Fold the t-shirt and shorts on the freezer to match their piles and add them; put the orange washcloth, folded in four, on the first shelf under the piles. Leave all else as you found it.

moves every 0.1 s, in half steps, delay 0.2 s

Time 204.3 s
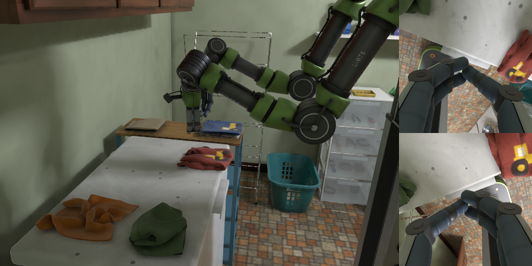C521 R505593555497599486552513584000t500495644i512503646m488505646e597568563 L496593513503599514485486598000t500504645i512496647m488495646e575568461

B498433500
Li500502499 B498435500
Lt500497499 B498439500
B499444500
B499450500
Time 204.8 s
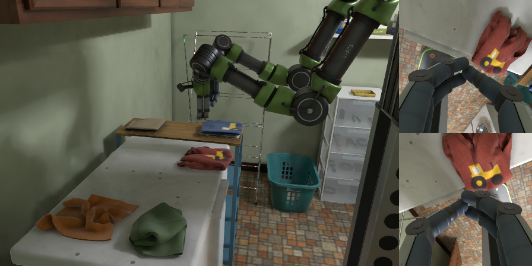C521 R512593586497599486552514584000t500495644i512503646m488505646e604568597 L504593544503599514485487598000t500504645i512496647m488495646e583568494

R501498492 B499457500
Lt500498499i500503499 B499466500
B499475500
B499484500
hold
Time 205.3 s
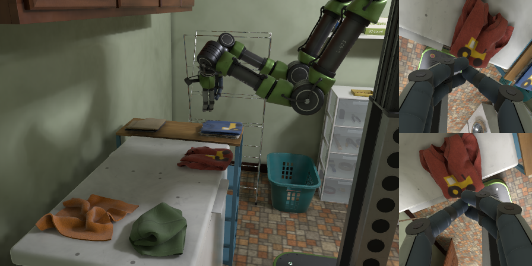C521 R517593606497599486552514584000t500495644i512503646m488505646e609568617 L508593564503599514485487598000t500504645i512496647m488494646e588568514

hold
hold
hold
hold
hold
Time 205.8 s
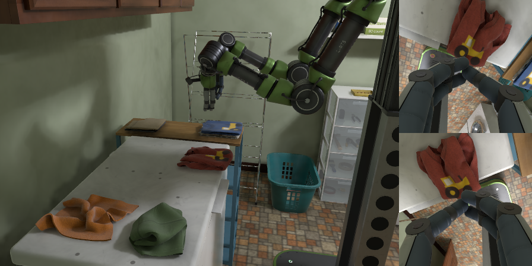C521 R517593606497599486552513584000t500495644i512503646m488505646e609568618 L508593564503599514485486598000t500504645i512496647m488494646e588568516

hold
hold
hold
hold
R502500498 L502500498
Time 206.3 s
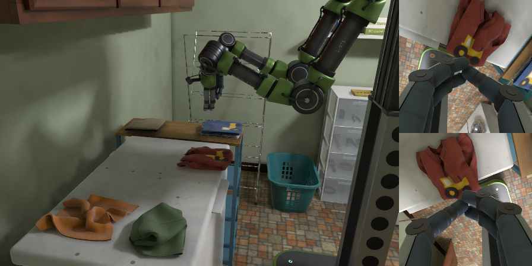C521 R517593607497599486552514584000t500495644i512503646m488505646e609568619 L509593565503599514485486598000t500504645i512496647m488494646e588568516

R502508500e496508501 L502508500e496508501
R502520500e496520501 L502520500e496520501
R502538502e498536500 L502538500e498536500
R502552500e500546500 L502552500e500546500
R502562500e500552500 L502562500e500552500
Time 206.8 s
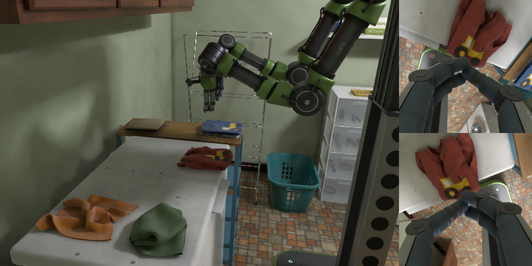C521 R517596607497599486552514584000t500495644i512503646m488505646e609571619 L508596565503599514485486598000t500504645i512496647m488494646e588571516

R502558498e500552500 L502558500e500552500
R502552500e498550500 L504552499e498550500
R502546500e498548500 L504548499e498548500
R504546499e498548500 L504548499e498548500
R502546500e496548501 L502548500e496548501
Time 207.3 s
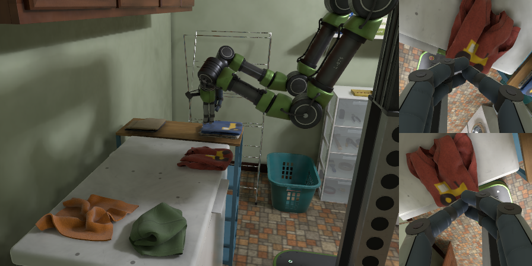C521 R517609607497599486552513584000t500495644i512503646m488505646e610583619 L509609565503599514485486598000t500504645i512496647m488494646e589582516

R502546500e496550501 L502546500e496548501
R502548500e496550501 L500548500e496550501
R502548500e496550501 L502548500e496550501
R502548500e496550501 L502548500e496550501
R502540500e494550501 L502540500e494550501
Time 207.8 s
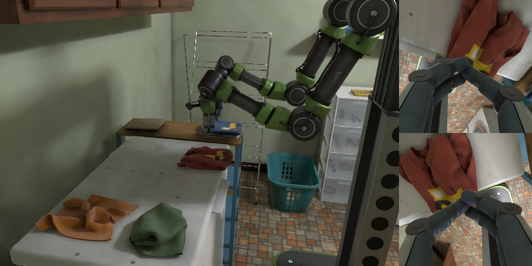C521 R517621607497599486552513584000t500495644i512503646m488505646e610594619 L508621565503599514485486598000t500504645i512496647m488494646e589593516

R502526500e494538501 L502526500e494538501
hold
hold
hold
hold
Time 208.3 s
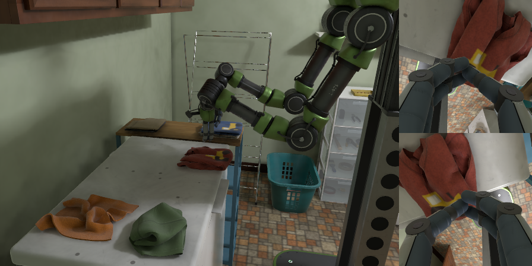C521 R517625607497599486552514584000t500495644i512503646m488505646e609601619 L508625565503599514485486598000t500504645i512496647m488494646e588601516

hold
hold
R488504502 L488502500
R472506504 L472504503
R449508510 L448508506
R432512515 L431512511
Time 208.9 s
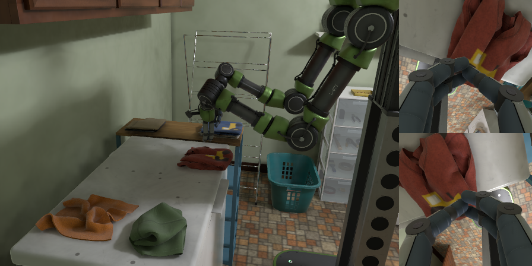C521 R516625607497599486552513584000t500495644i512503646m488505646e608600619 L507625565503599514485486598000t500504645i512496647m488494646e587600516

R422514517 L421514513
R422514517 L421514513
R435510513 L433510509498502500500
R451506510 L450506506
R475502506 L472502503
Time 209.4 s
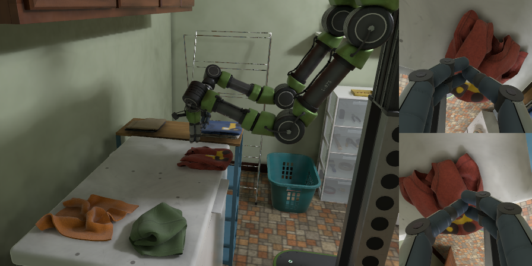C521 R500629610497599486552513584000t500495644i512503646m488505646e594593621 L492628568503599514485487598000t500504645i512496647m488494646e573593520

R490500504
R500498500500500500500
hold
hold
hold
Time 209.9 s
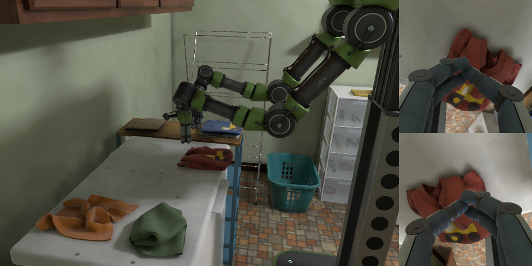C521 R495629611497599486552513584000t500495644i512503646m488505646e591591622 L487629568503599513486487598000t500504645i512496647m488494646e570590520

hold
L502500502
hold
hold
hold
R503504493498500500500 L505504503504500499500
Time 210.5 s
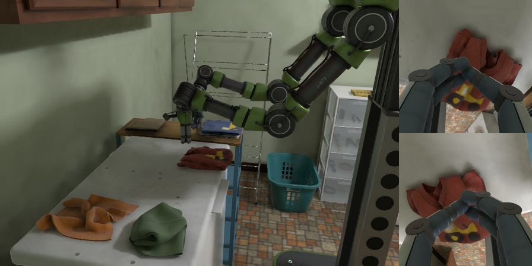C521 R495629611497599486552513584000t500495644i512503646m488505646e591591622 L487629568503599513486487598000t500504645i512496647m488494646e570590520

R504512487496500501500 L507512507506500499500
R507522479492500503500 L510522511510500498500
R507528470490500504500 L512528514512500498500
R507532466487500504500 L515530516514498498500
R507532466486500502500 L515532516514498498500
R507534466486500502500 L515532518514498498500
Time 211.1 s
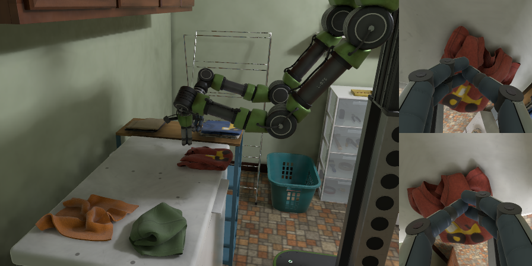C521 R496633607496598482552518583000t500495644i512503646m488505646e593593621 L488633571504598519485482597000t500504645i512496647m488494646e572592520

R507532466487500504500 L515534518514500498500
R505536471488500504500 L513536516512500498500
R506536477490500504500 L510538513510500498500
R506542485 L507540507
R503544493 L504542501
